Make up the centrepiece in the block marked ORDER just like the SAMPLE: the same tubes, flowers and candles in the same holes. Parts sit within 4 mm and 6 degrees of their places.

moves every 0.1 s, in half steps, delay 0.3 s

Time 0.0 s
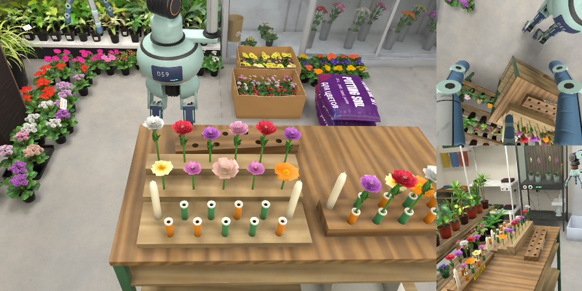C543 R398614524500600500600500499142t500418647i571541647m429541647e441539600

hold
B501501500
B504505500
B508510501
B512515501
B516519501
B519524501
B522527502
B524530502
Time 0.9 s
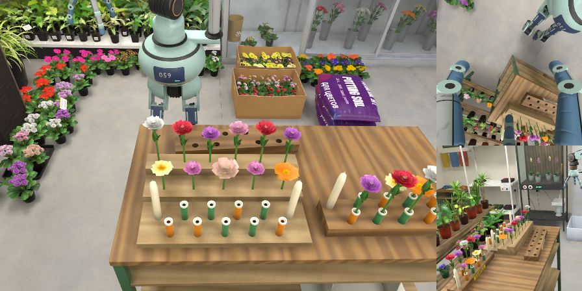C543 R403614520500600500600500499142t500418647i571541647m429541647e447539595

B527533502
B528535502
B529536503
B530537503
B530537502
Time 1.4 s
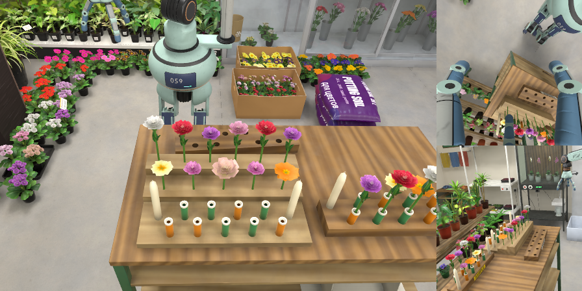C543 R420614507500600500600500500142t500418647i571541647m429541647e464539581

B529536502
B528535502
B527533502
B525530502
B522527502
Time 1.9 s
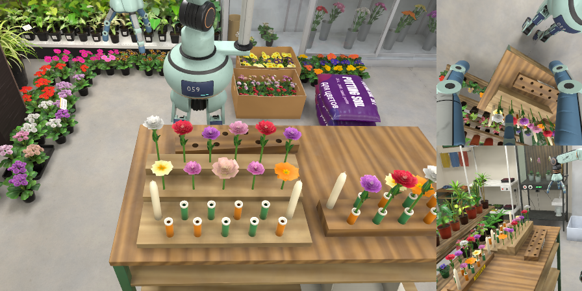C543 R441614490500600500600500501142t500418647i571541647m429541647e484539565

B519524502
B516520502
B513516501
B509511500
B504506500
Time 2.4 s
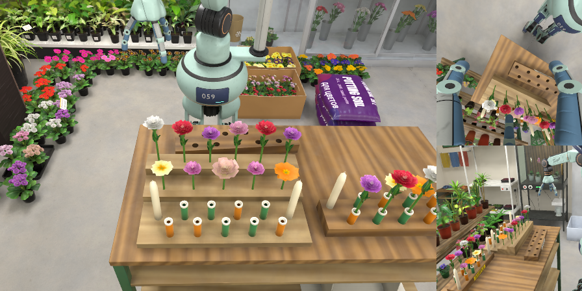C543 R457614477500600500600500502142t500418647i571541647m429541647e499539553

hold
hold
hold
hold
hold
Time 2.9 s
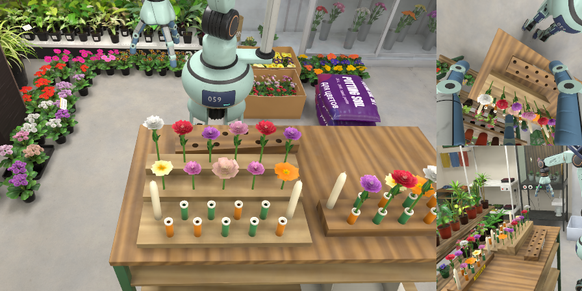C543 R461614475500600500600500502142t500418647i571541647m429541647e502539551

hold
hold
R500488491t500511500i491495500m509495500
R501478478497500501500t500512500i490494500m510494500
R501488454495500502500t500511500i490495500m510495500
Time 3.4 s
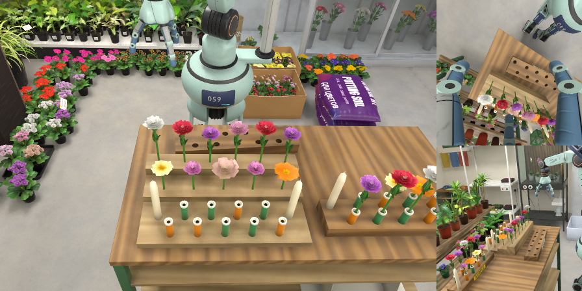C543 R461614475500600500600500502142t500418647i571541647m429541647e502539551

R501506432495500502500t500507499i491495499m509495499
R501520412493500501500t500506500i491495500m509495500
R503528400493500501500t500505500i491494500m509494500
R502530397491500500500t500506500i490494500m510494500
R502530397490500502500t500507500i490494500m510494500
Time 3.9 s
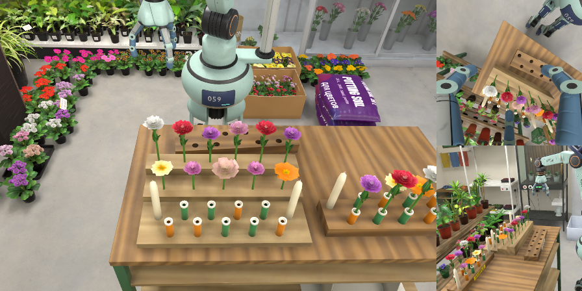C543 R461614460499600496600501502114t500433647i556532647m444532647e499542542

R504528398490500502500t500508500i490494500m510495500
R504528398490500502500t500508500i490494500m510494500
R502530397490500502500t500508500i490494500m510494500
R502532397490500502500t500508500i490494500m510494500
R502532397490500502500t500508500i489494500m511494500
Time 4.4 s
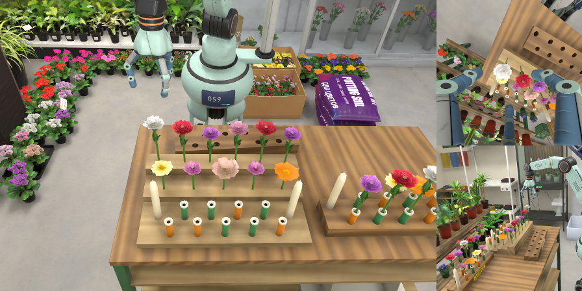C543 R462622432497599489600503502086t500444647i542524647m458524647e493553521

R502532397490500502500t500511500i489494500m511494500
R503536400488500503500t500512500i489494500m511494500
R502542402488498503500t500512500i495497500m505497500
R501550412488500503500t500512500i495497500m505497500
R501558423488500501500t500513500i497498500m503498500
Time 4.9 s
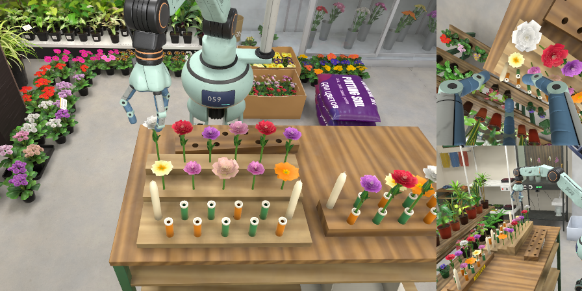C543 R463631404495598481600505501053t500458647i527515647m473516647e490572500

R500562447493500501500t500503499i495497498m505497498
R500564471t500509496i485491493m515491493
R499546488t500504499i496498499m504497499
R499530497t500511497i490494496m510494496
R500516500t500514495i487493493m513493493
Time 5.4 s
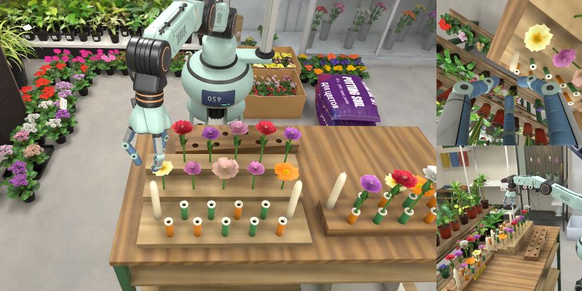C543 R463646387494597475600507501032t500472646i519511645m481511645e488593487

R500508500t500499502i507504503m493504503
hold
hold
hold
hold
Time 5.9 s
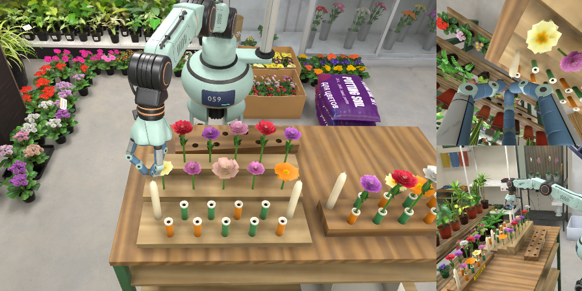C543 R463651387494597475600507501020t500479645i515508645m485508645e488593487

R500510500t500499500
R500522500
R500538500
R500550500
R500554500
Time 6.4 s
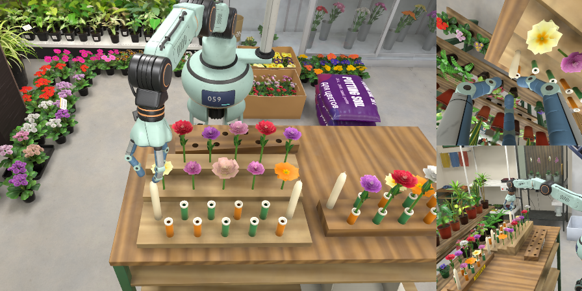C543 R463653387494597475600507501033t500476647i521512647m479512647e488593487

R500552500
R500540500
R500530500t500504500i497498500m503498500
R500518500t500504499i495497498m505497498
R500510500t500504500i497498500m503498500
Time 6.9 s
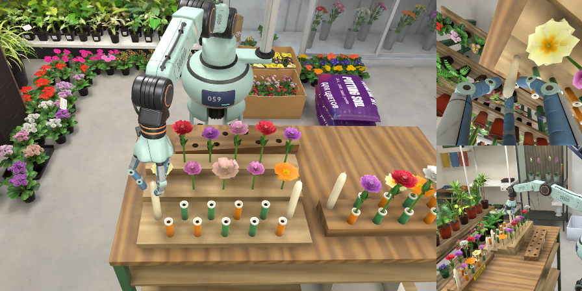C543 R463666387494597475600507501033t500475647i521512647m479512647e488594487

R500504500t500503499i496498498m504498498
Rt500499500i501501500m499501500
Rt500503499i496498499m504498499
Rt500503501i498499501m502499501
hold
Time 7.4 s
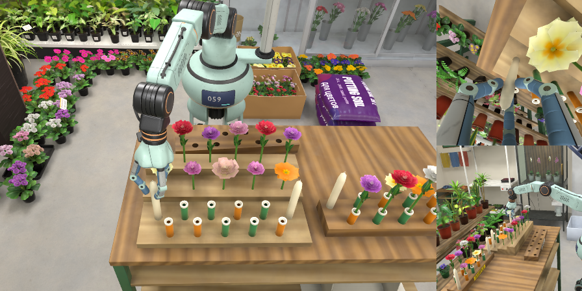C543 R463669387494597475600507501024t500480646i517510646m483510646e488595486

Rt500501501i497498501m503499501
Rt500501499i498499499m502499499
Rt500505498i495497497m506497497
Rt500508495i491495494m509494494
Rt500509496i491494495m510494495
Rt500508496m509494495
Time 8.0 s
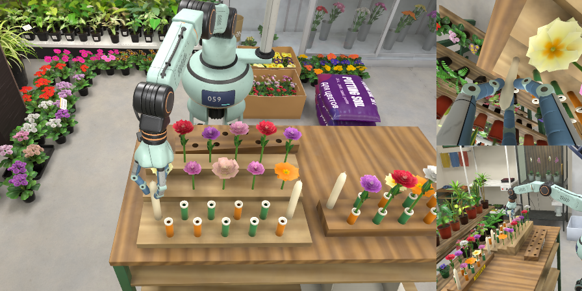C543 R463669387494597475600507501018t500482647i515509646m485509646e488595486

Rt500507497
hold
hold
R500488500t500512495i486492493m514491492
R500472500t500514493i483490490m517490489
R500458500t500515493m517489489
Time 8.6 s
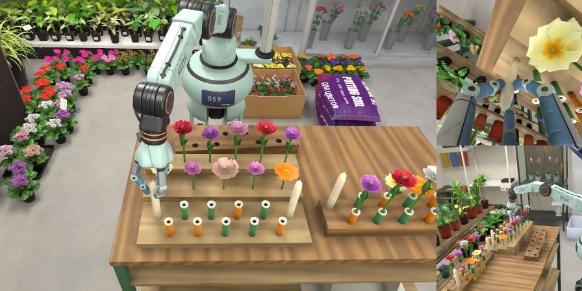C543 R463669387494597475600507501017t500483646i514508645m486508646e488595486

R500446500
R503424504i484489490
R504404511
R510396520
R514396531503500499500
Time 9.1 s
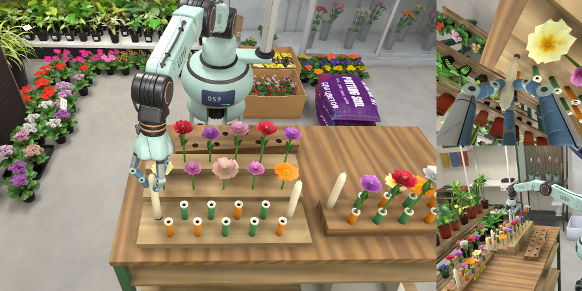C543 R463659387494597475600507501015t500483646i513508645m487508645e488592488

R518398542
R519406549
R521408558
R520414567503500499500
R518422575
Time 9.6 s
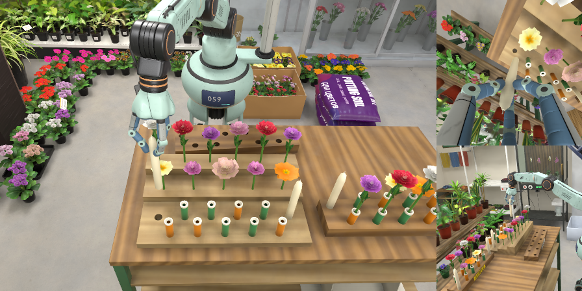C543 R466631394494597475600506501015t500483646i513508645m487508645e491577496

R517430583
R513444594
R510460602503500499500
R506482606504500500500
R503504607
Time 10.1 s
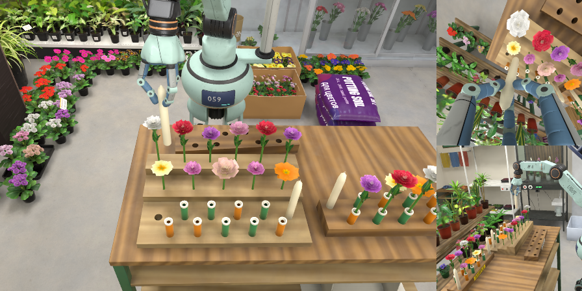C543 R471609414494597476600506501015t500483646i513508645m487508645e496555517

R500528604
R500546599t500515492m515489490
R500560590504498500500
R501572582
R502582572503500499500
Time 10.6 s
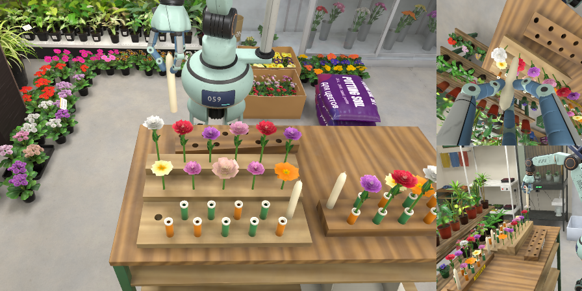C543 R473610443494597477600506501015t500483646i513508645m487508645e502541544

R503588565
R504594557503500499500
R503596546
R503590532
R502578519502500501500
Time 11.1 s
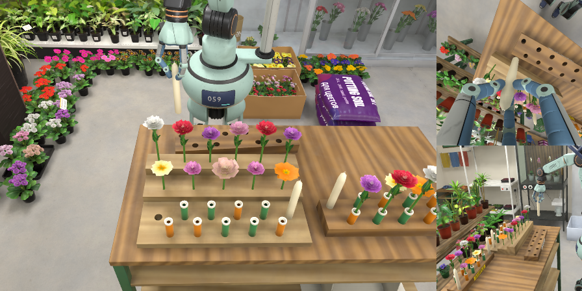C543 R473631464495597478600506502015t500484646i513508645m487508645e505538554

R502556510
R500534504
R499516502
R500506500
hold
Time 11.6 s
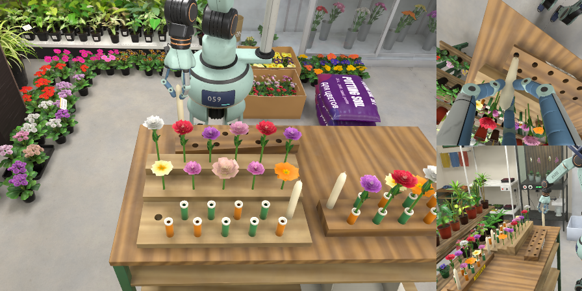C543 R474651471495598480600506502015t500484646i513508645m487508645e503539550

hold
R500500500
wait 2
R502512501502500501500
R503524499501500503500i484488489m515488490
R501524498
R501518498
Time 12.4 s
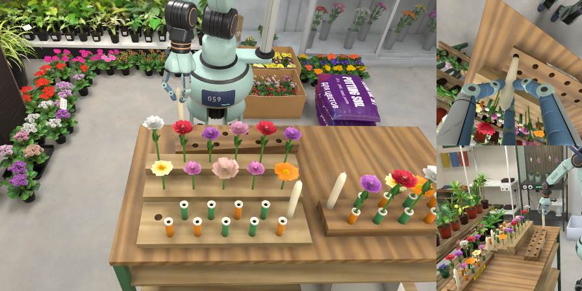C543 R474653471495598480600506502015t500484646i513508645m487508645e503540548

R500516500
R502516501
R500514500
R500512500
R500516500
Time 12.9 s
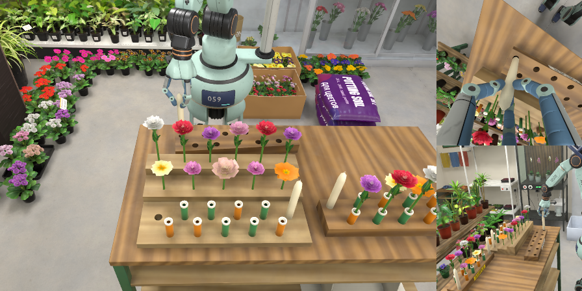C543 R474659471494598480600507502015t500483646i513508645m487507645e502541545

R500520500
R500522500
R500522500
R500518500
R502512501
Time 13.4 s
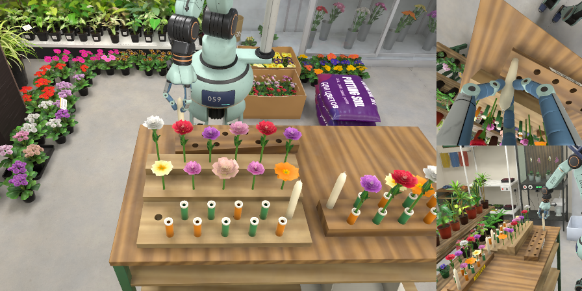C543 R474664471494598480600507502015t500483646i513508645m487507645e501542542

R500506500
R500504500
hold
Ri485488490
hold
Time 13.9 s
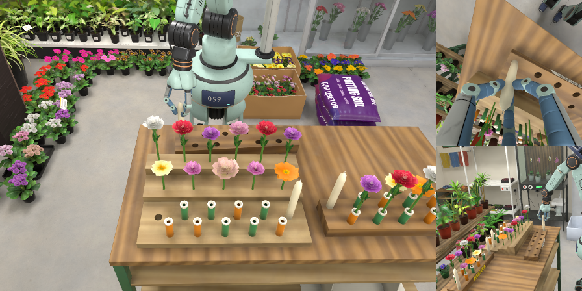C543 R474667471494598480600507502015t500483646i513508645m487507645e500543540

hold
Rt500508497i492494496m508494496
Rt500501500i499500500m501500500
Rt500498500i502501500m498501500
Rt500497500i502501500m498501500
Rt500498499
hold
Rm499500500
Ri502501500m498501500
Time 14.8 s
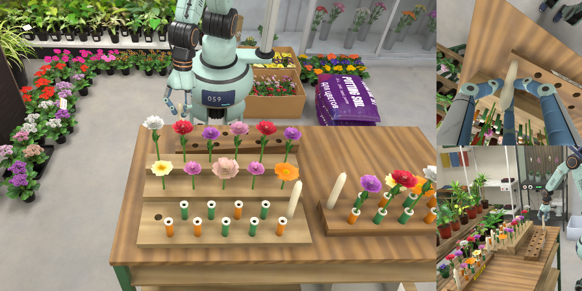C543 R474668471494598480600507502021t500480646i515509646m484509646e500543540

Rt500499501m498502501
Ri503502501m498502501
Rt500499501
Rt500499500m499501500
Rm499501500
R500488500t500497500i503502500m497502500
R500466500
R500440500
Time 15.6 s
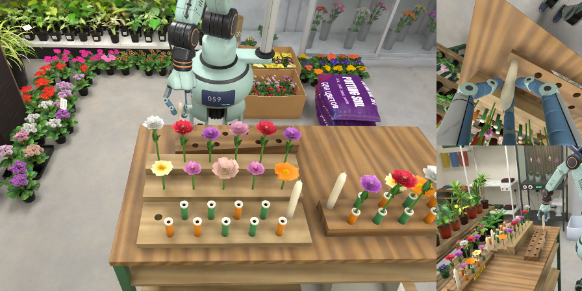C543 R474668471494598480600507502026t500479646i518511646m482511646e500543540

R499420502
R504418497
R512432488
R530452470501500498500
R551464449
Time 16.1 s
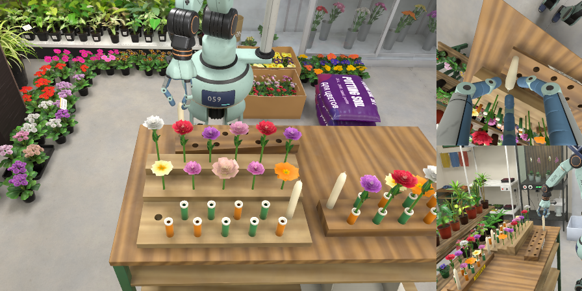C543 R474653471494598480600507502033t500476647i521512646m479512646e504539550

R565474436499500497500
R573482428498500495500
R574486426
R577490425500500496500
R578492424498500495500
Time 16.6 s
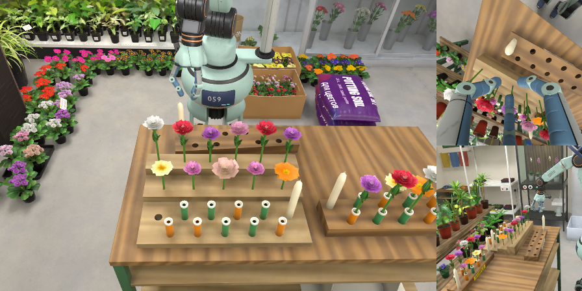C543 R486642458495598480600506502033t500476647i521512646m479512646e505540546

R575496425
R575498425498500495500
R578498424
R578500424498500495500
R577504425
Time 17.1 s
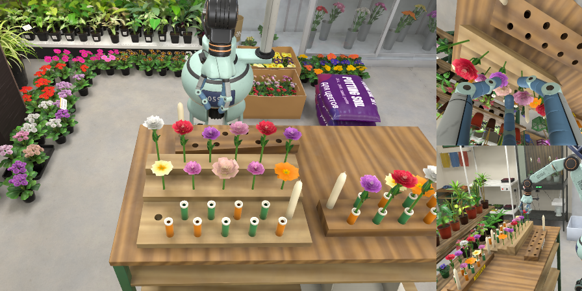C543 R507640438498598479600503502033t500476647i521512646m479512646e509546530

R577506425497500496500
R577508425495500496500
R575512425496500494500
R575516425
R574518426497500496500
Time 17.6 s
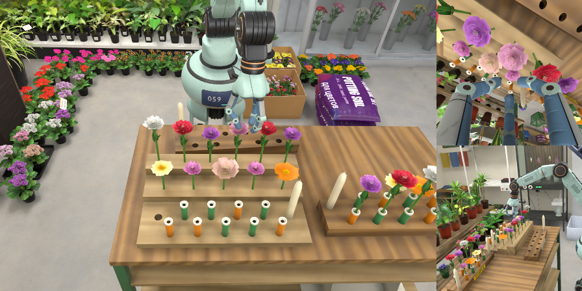C543 R529641417501598479600499501033t500476647i521512646m479512646e516558513

R577522425497500496500
R567526432498500495500
R558530441
R542526458497500496500
R524522476
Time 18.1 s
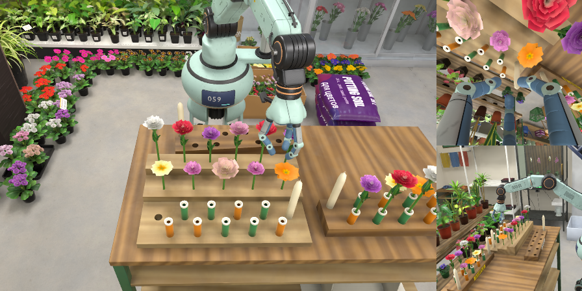C543 R549646397504597478600496501033t500476647i521512646m479512646e527581494

R510514487
R503508493
hold
hold
hold
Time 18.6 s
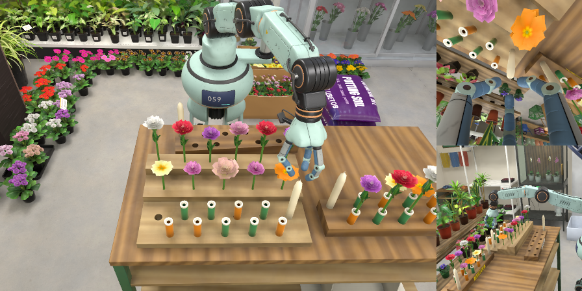C543 R557652389506597477600494501033t500476647i521512646m479512646e531595487

hold
R501508498
R503520499
R503536499
R503548499
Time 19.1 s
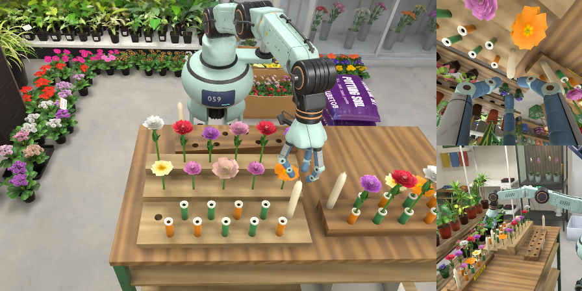C543 R557653389506597477600494501033t500476647i521512646m479512646e531595487

R501552498
R501548498
R500538500
R500530500t500504500i496498500m503498500
R500518500t500503499i496498499m504498499
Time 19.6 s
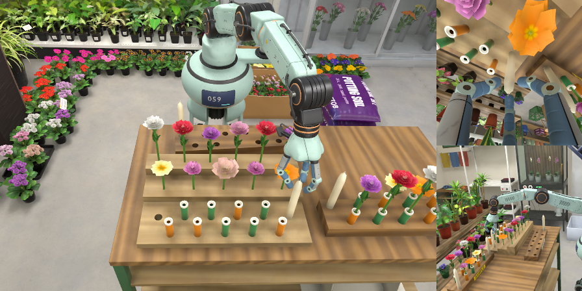C543 R558665388506597477600494501033t500476647i521512646m479512646e531596487

R500510500t500503500i497498500m503498500
Rt500503499i497498499m503498499
Rt500499500i501500500m499500500
Rt500503499i496498499m504498499
Rt500503501i497498501m503498501
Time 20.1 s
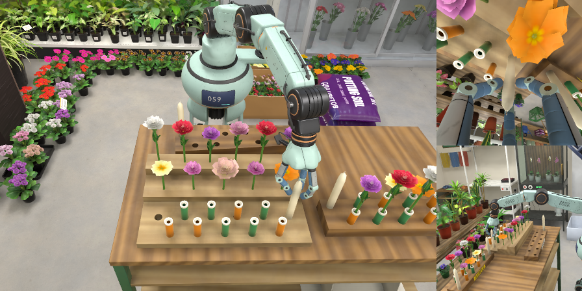C543 R558669388506597477600494501024t500480646i517510646m483510646e531597486

hold
Rt500503501i497498501m503498501
Rt500498500i501501500m504497500
Rt500502499i498498499m502499499
Rt500506498i493496497m506497497
Rt500509497i491494496m507497496
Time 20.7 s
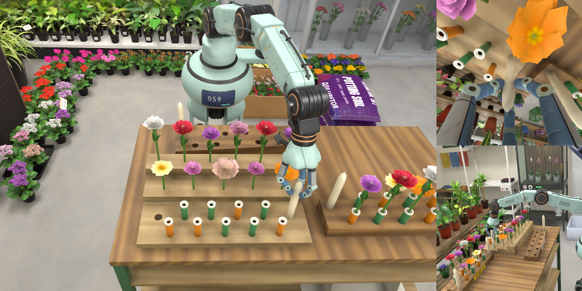C543 R558669388506597477600494501019t500482647i515509647m486508647e531597486

hold
Rm506496496
Rt500506497
Ri492494496
hold
R500498500t500508497i491493495m508495496
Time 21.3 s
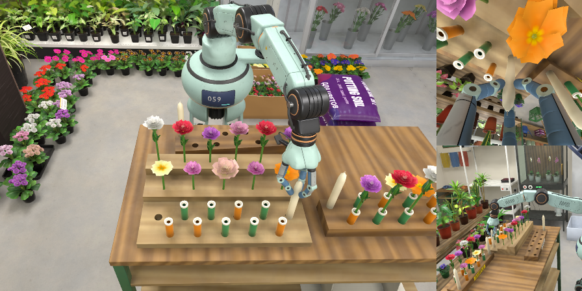C543 R558669388506597477600494501017t500483647i514509647m487508646e531597486

R500488500t500511495i487490492m512493494
R500474500t500512495i486490492m513493493
R500462500
R500452500m512493493
R501432503498500499500
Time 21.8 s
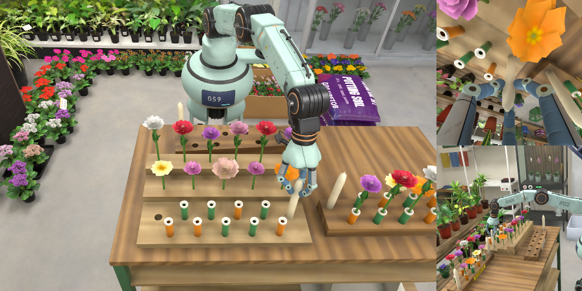C543 R558667388506597477600494501016t500483646i514509646m487507646e531596487

R503414504496500498500t500512494i485489491m512492493
R508404511496500498500t500514493i483488489m514491491
R516406518t500516492i481487488m516490490
R525422532i481486487m517490489
R534444545502500501500
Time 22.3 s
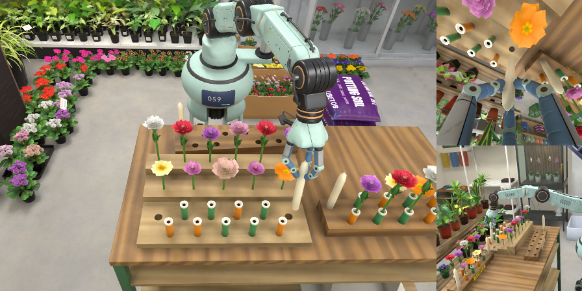C543 R559647389507596475600493501015t500483647i514509646m488507646e531591489

R543466564504500502500
R547486579505500503500
R544500589506500501500t500515493i483487489m514492492
R540510594t500516491i481486487m516491490
R530514600504500502500
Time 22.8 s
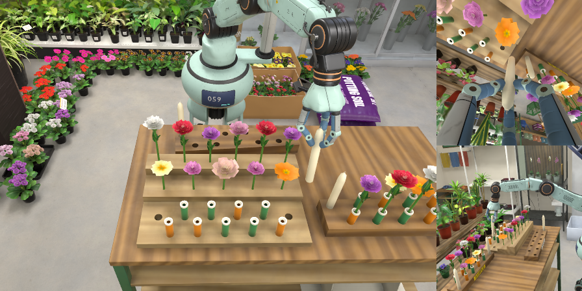C543 R569634403506597476600494501015t500484646i514508646m488507645e534575500

R521516602
R514520602i481485487
R507522603503502499500
R498522603
R494522603504500502500
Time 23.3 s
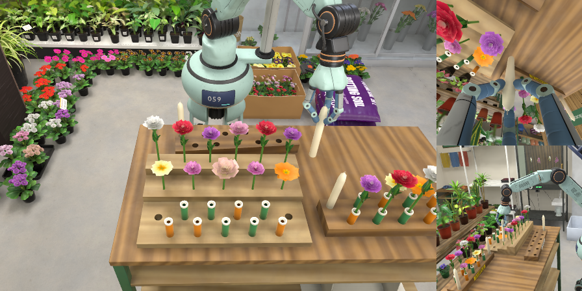C543 R577637430506597478600495501015t500484646i514508646m488507645e532557519

R489522603
R486522601
R482524600504500500500
R481528597
R483528583
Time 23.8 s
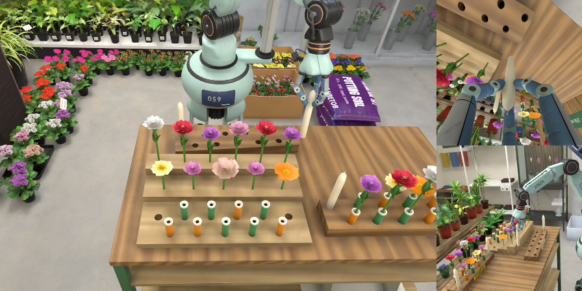C543 R575643459505598479600495500015t500484646i514508646m488507645e526545537

R486528568
R490524544
R496518522t501512494i487488491m509494495
R498512508
R499506502502500501500
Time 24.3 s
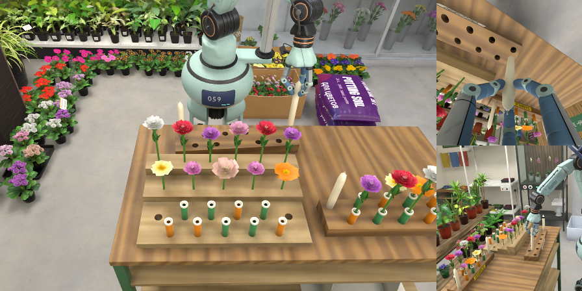C543 R571651479505598480600495500015t500484646i514508646m488507645e520541547

hold
hold
hold
R502514501502500501500
R506526501505500503500t501513494i486488491m509495496
R506526501
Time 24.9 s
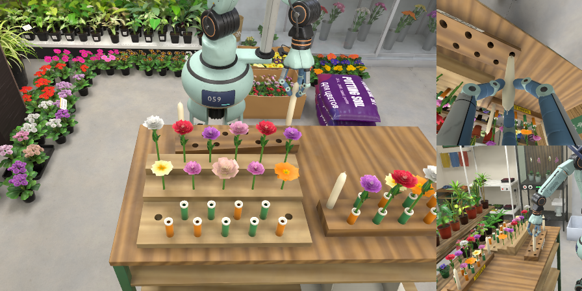C543 R571652480505598481600495500015t500483646i514508646m488507645e520541547

R503522499
R500518500
R500516500500500500500
R500514500
R500514500
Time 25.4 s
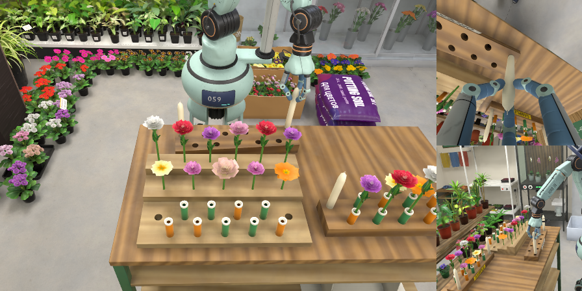C543 R572658481504599484600496500015t500483646i514508646m488507646e524543543

R500516500
R500524500t501514493i485486489m511493494
R500532500t501515493i484485489m514492493
R500536500t500516492i483488489m519489487
R499530502i484489491m518488488
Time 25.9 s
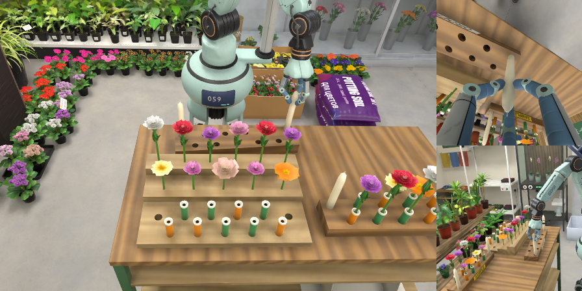C543 R572661480504599483600496500015t500483646i512509645m487507646e525543541

R499526502m519487487
hold
R499518502
Ri493491495
R500504500t500510495i493497496m513490491
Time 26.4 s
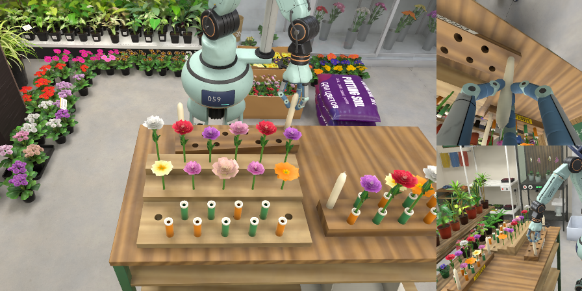C543 R572666480504599483600496500012t500483646i505507642m488511646e527545539

Ri493497496
Rt500498503i506504507m497499503
Rt500498503m498498503
Rt500500502
Rt500503501i500501503m503498501
